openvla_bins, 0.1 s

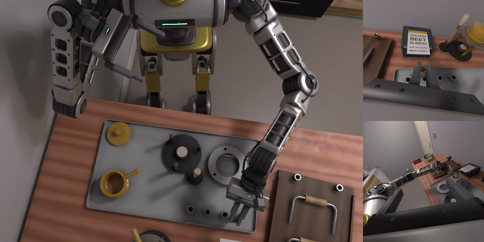R -77 -157 661, 89 42 17, -40 91 -15, 110. L 161 294 821, -28 89 36, -93 -34 11, 13. Base. Camera 979, -1 -28 -96

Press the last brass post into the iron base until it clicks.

128 128 128 128 128 128 255 128 128 128 128 128 128 1 128 128 128
